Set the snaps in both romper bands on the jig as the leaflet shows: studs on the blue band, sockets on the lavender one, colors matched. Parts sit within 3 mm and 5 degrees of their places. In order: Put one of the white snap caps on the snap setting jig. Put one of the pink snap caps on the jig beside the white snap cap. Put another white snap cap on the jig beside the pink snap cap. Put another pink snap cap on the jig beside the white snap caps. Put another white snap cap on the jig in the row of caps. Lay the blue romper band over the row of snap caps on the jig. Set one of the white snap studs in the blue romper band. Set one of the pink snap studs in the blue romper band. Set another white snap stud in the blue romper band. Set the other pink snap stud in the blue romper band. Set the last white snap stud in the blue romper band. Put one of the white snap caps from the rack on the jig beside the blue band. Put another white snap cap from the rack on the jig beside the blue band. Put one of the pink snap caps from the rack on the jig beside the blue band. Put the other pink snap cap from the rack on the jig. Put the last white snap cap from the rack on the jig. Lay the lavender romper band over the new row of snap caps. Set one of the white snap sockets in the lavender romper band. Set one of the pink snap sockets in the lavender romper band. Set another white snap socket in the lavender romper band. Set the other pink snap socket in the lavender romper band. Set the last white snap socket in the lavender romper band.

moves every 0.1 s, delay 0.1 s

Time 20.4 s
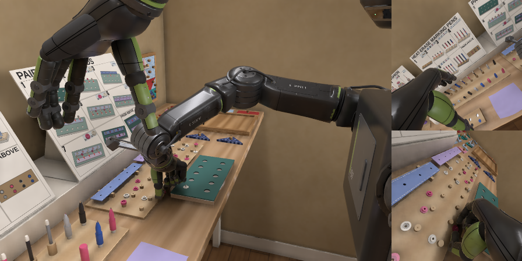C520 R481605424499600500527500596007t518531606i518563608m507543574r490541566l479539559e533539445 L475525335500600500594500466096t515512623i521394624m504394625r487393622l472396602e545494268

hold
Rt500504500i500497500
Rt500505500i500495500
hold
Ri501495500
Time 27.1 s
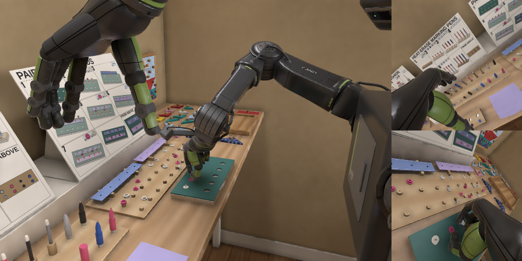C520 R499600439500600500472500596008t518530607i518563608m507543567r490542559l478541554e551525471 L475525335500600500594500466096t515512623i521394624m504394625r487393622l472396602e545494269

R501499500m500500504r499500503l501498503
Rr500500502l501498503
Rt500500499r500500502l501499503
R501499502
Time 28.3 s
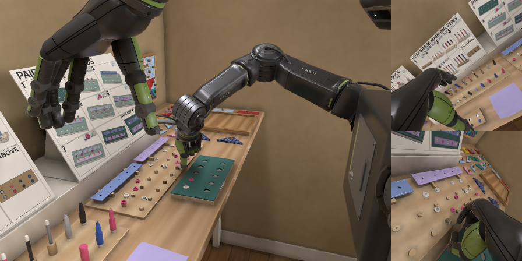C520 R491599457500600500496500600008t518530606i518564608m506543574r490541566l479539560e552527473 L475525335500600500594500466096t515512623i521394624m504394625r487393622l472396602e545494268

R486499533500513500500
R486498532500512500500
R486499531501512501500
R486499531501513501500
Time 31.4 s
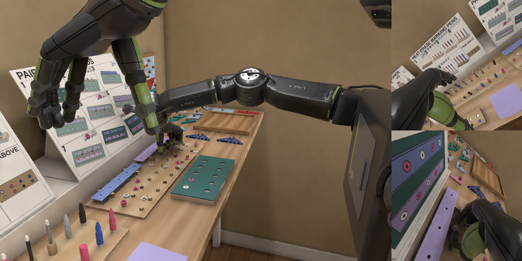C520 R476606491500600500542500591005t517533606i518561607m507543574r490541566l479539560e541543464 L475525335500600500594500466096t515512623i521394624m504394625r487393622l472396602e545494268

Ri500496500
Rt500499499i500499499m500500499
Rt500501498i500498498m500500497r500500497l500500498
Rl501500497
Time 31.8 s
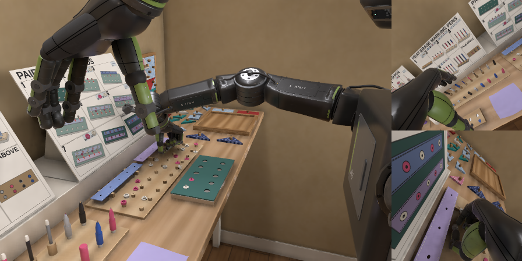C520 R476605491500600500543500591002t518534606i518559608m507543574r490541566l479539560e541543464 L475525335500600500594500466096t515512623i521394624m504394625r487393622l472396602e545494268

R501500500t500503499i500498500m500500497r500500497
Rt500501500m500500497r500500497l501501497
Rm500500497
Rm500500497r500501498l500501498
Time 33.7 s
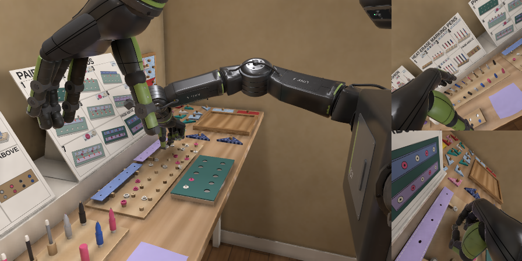C520 R479600486500600500533500594002t517534606i518558607m507544567r490542560l479540554e545536468 L475525335500600500594500466096t515512623i521394624m504394625r487393622l472396602e545494268

R518498475499489500500
R517499474499488500500
R517499474500488500500
R517500475500488499500
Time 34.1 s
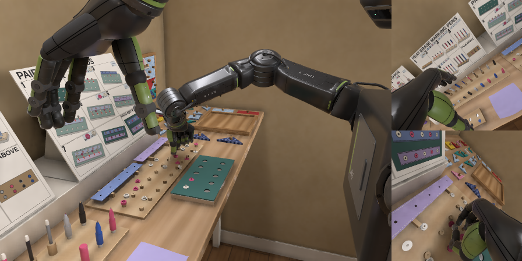C520 R487599475499600500516500599002t517534606i518558607m507544568r490542560l479540554e552531475 L475525335500600500594500466096t515512623i521394624m504394625r487393622l472396602e545494268

R517500475499488499500
R517500475499488500500
R517499474500488500500
R517499474500488500500
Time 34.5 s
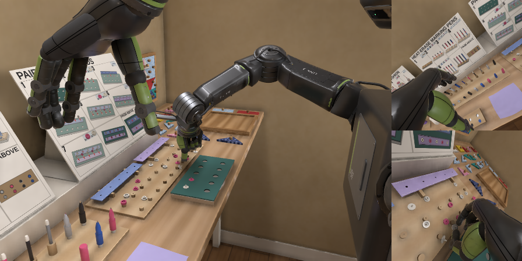C520 R494599463499600500497500600002t517534606i518558607m507544568r490542560l479540554e556528477 L475525335500600500594500466096t515512623i521394624m504394625r487393622l472396602e545494268

R516499474500489500500
R515501475500488500500
R515504477499488500500
R512506483499491499500
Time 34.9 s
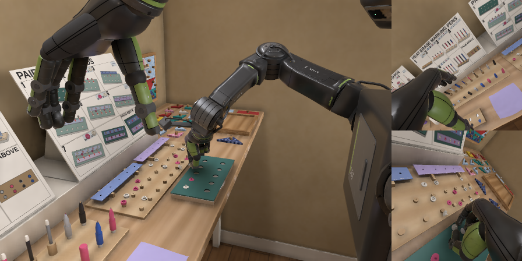C520 R500600452499600501479499598002t517534606i518558607m507544568r490542560l479540554e557526478 L475525335500600500594500466096t515512623i521394624m504394625r487393622l472396602e545494268

R507505491500494499500
R503503496
R502501499
hold
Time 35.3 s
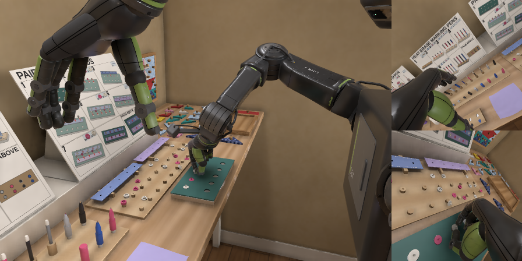C520 R502602448500600500472500596002t517534606i518558607m507544568r490542560l479540554e556527478 L475525335500600500594500466096t515512623i521394624m504394625r487393622l472396602e545494268

hold
R501499501
R502500501
R502501501
R503502501
hold
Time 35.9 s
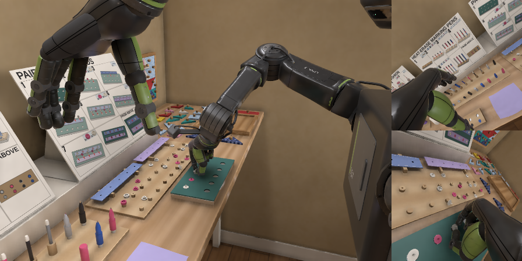C520 R503603449500600500472500596002t517534606i518558607m507544568r490542560l479540554e557527478 L475525335500600500594500466096t515512623i521394624m504394625r487393622l472396602e545494268

R502500501
hold
hold
hold
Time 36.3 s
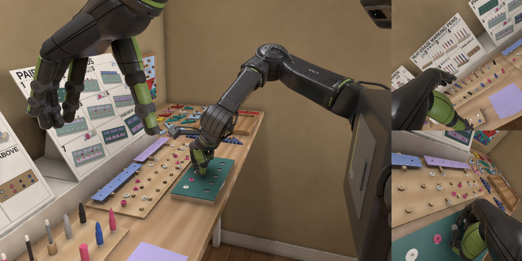C520 R503603449500600500472500596002t517534606i518558607m507544568r490542560l479540554e557527478 L475525335500600500594500466096t515512623i521394624m504394625r487393622l472396602e545494268

R501500500
R501500499
hold
R501499501
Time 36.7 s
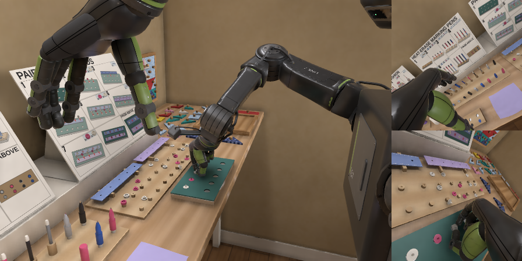C520 R503603449500600500472500596002t517534606i518558607m507544568r490542560l479540554e557527478 L475525335500600500594500466096t515512623i521394624m504394625r487393622l472396602e545494268

hold
hold
hold
hold
hold
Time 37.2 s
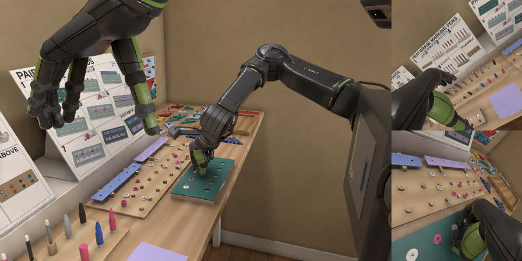C520 R503603449500600500472500596002t517534606i518558607m507544568r490542560l479540554e557527478 L475525335500600500594500466096t515512623i521394624m504394625r487393622l472396602e545494268

Rt500501500
Rt500501500i500499500
Rt500498500i500502500
Rt500497500i500504500
hold
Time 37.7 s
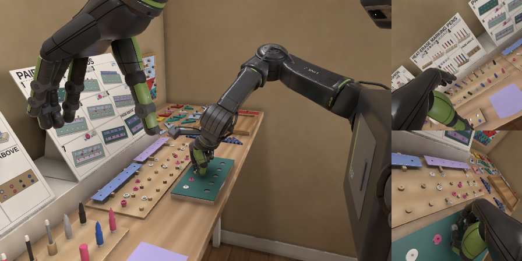C520 R503603449500600500472500596003t517534606i518558607m507544568r490542560l479540554e557527478 L475525335500600500594500466096t515512623i521394624m504394625r487393622l472396602e545494268

hold
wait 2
R502498500
R502496500
R501492499m500500502r500500502l500500502
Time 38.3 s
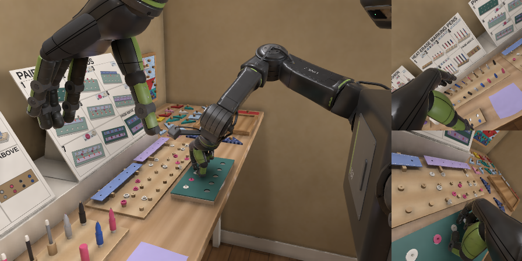C520 R503603449500600500472500596007t517531606i518562607m507544568r490542560l479540554e557527478 L475525335500600500594500466096t515512623i521394624m504394625r487393622l472396602e545494268

R501489499i499501500m500499504l500499502
R501490500m500499505l500499503
Rr500500502
Rr500500502l500500502
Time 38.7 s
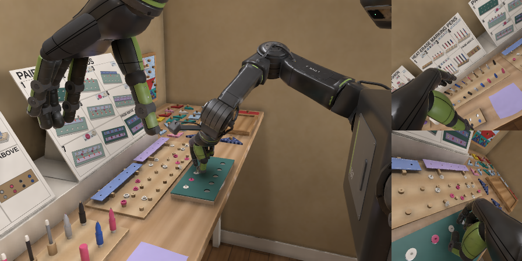C520 R503600448500600500472500596007t517531606i518563607m507543571r490542562l479539557e558526478 L475525335500600500594500466096t515512623i521394624m504394625r487393622l472396602e545494268

Rm499500502r500500502l500500502
R501499500r500500502
hold
Rr500499501
Rr500499501
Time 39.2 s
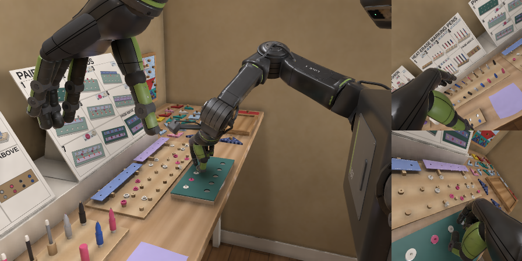C520 R503600448500600500472500596007t517531606i518563607m506543574r490541566l479539559e558526478 L475525335500600500594500466096t515512623i521394624m504394625r487393622l472396602e545494268

R501499500
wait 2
R501497507
R501495516500499501500
R502495527
R502497534
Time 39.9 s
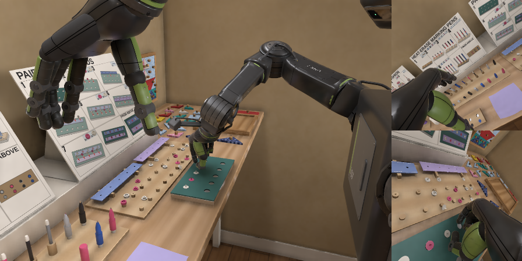C520 R503598453500600500471500596007t517531606i518563607m506543574r490541566l479539559e560525480 L475525335500600500594500466096t515512623i521394624m504394625r487393622l472396602e545494268

R501498537
R501499538
R500499537
R500499536
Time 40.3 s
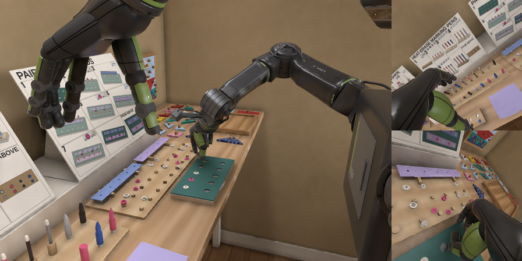C520 R503598469500600500471500596007t517531606i518563607m506543574r490541566l479539559e569527487 L475525335500600500594500466096t515512623i521394624m504394625r487393622l472396602e545494268

R500498536
R500498537
R500499537e515502507
R501500535
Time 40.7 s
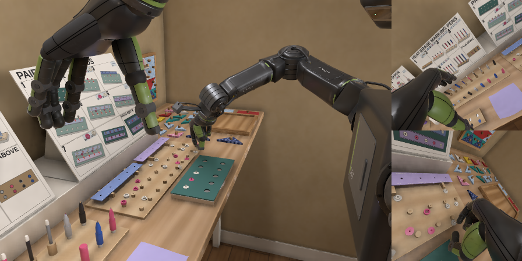C520 R503598485500600500471500596007t517531606i518563607m506543574r490541566l479539559e577529492 L475525335500600500594500466096t515512623i521394624m504394625r487393622l472396602e545494268

R501499535
R501499534
R501502524
R501505511
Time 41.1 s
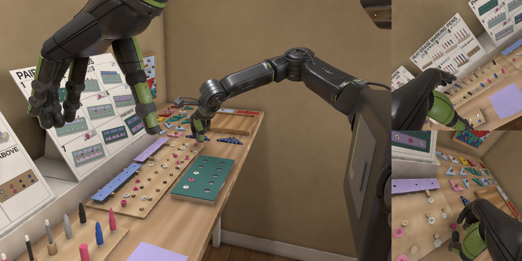C520 R503598500500600500471500596007t517531606i518563607m506543574r490541566l479539559e583531494 L475525335500600500594500466096t515512623i521394624m504394625r487393622l472396602e545494268

R501504503
hold
hold
hold
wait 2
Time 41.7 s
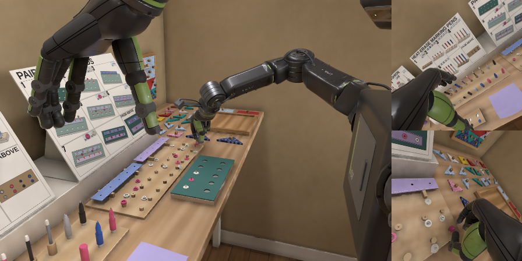C520 R503600502499600500471500596007t517531606i518563607m506543574r490541566l479539559e583532495 L475525335500600500594500466096t515512623i521394624m504394625r487393622l472396602e545494268

R500501499
R500504499
R500505500
R500505500
R501505500
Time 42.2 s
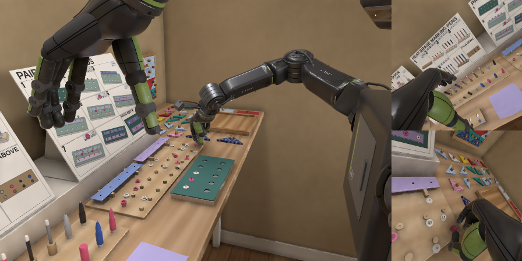C520 R503602502499600500471500596007t517531606i518563607m506543574r490541566l479539559e583533495 L475525335500600500594500466096t515512623i521394624m504394625r487393622l472396602e545494269

R501504499
R500502499
hold
hold
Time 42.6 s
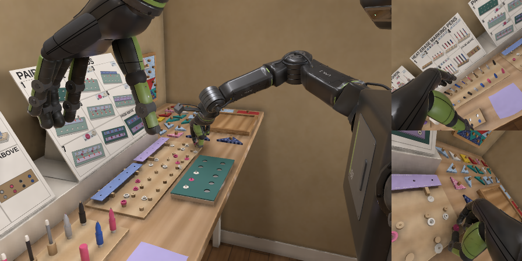C520 R503604502499600500471500596007t517531606i518563607m506543574r490541566l479539559e582534495 L475525335500600500594500466096t515512623i521394624m504394625r487393622l472396602e545494269

hold
R501498500
R501497500
hold
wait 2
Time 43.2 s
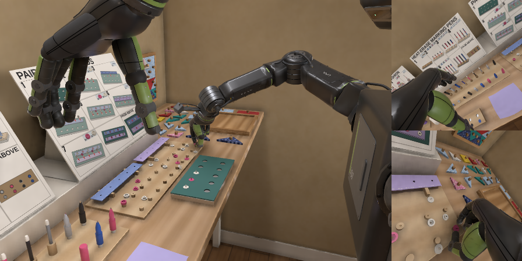C520 R502604502499600500471500596007t517531606i518563607m506543574r490541566l479539559e582534495 L475525335500600500594500466096t515512623i521394624m504394625r487393622l472396602e545494269

Rt500505500i500496500
hold
Ri500496500
Ri501495500
Rt500497500i500499500
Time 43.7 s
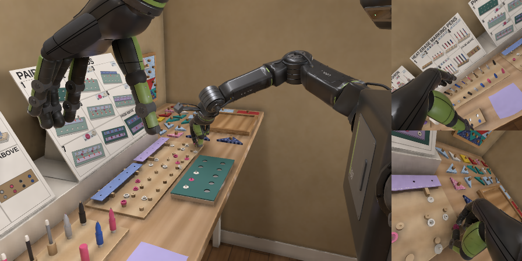C520 R502603502499600500471500596002t517535606i518561608m506543574r490541566l479539559e582534495 L475525335500600500594500466096t515512623i521394624m504394625r487393622l472396602e545494269

Rt500500498i500497498m500501498r500500499l500500499
Rt500502498i500498498m501500497r500500497l501500497
Rt501503499i501496499m501500497
Rm500500497r500500497
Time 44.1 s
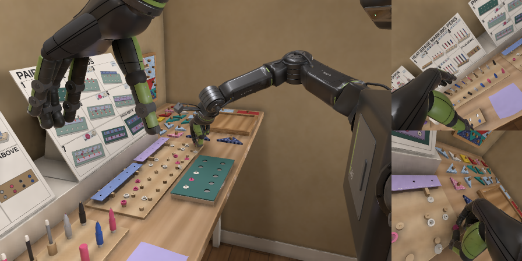C520 R502604502499600500471500596002t517534606i518559607m506543572r490541564l479539557e582534495 L475525335500600500594500466096t515512623i521394624m504394625r487393622l472396602e545494268

Rm500500497r500500497l500500498
Rt500504498m500500497l500500498
Ri500497498m500500497r500500497l500500498
Rm500500497l500501498
hold
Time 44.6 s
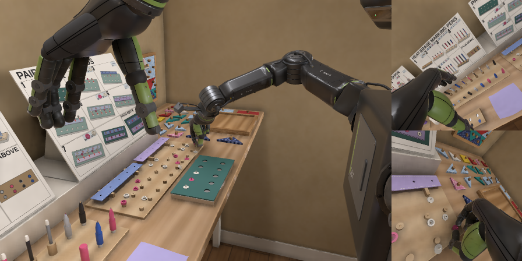C520 R502603502499600500471500596002t518534606i518558608m507543567r490540560l479539554e582533495 L475525335500600500594500466096t515512623i521394624m504394625r487393622l472396602e545494268

Rm500501498r500501498l500501499
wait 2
R501496499r500501499l500501499
R501492499
R501489500
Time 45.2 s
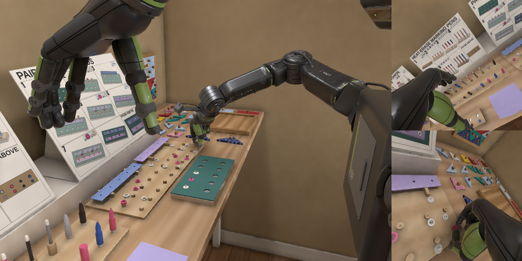C520 R503603502499600500471500596003t518534606i518559607m507544565r490542558l479541553e582533495 L475525335500600500594500466096t515512623i521394624m504394625r487393622l472396602e545494268

R501488499
R501488495
R502489490
R503493480
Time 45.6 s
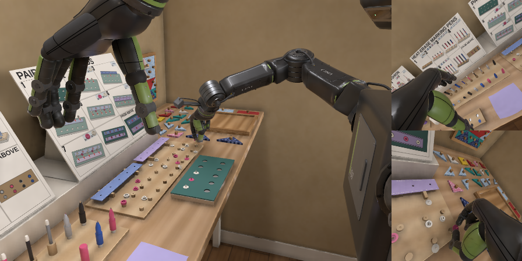C520 R503599501499600500471500596003t518534606i518559608m507544565r490542557l478541552e583532495 L475525335500600500594500466096t515512623i521394624m504394625r487393622l472396602e545494269

R504496471
R504498467e491492495
R504499467
R504499468
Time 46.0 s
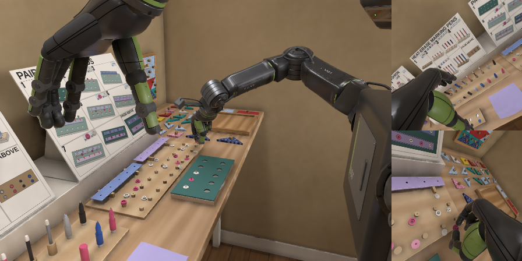C520 R504597490499600500471499596003t518534606i518559607m507544565r490542557l478541552e581529493 L475525335500600500594500466096t515512623i521394624m504394625r487393622l472396602e545494268

R504499468499500499500
R504499468
R504500468
R504500468
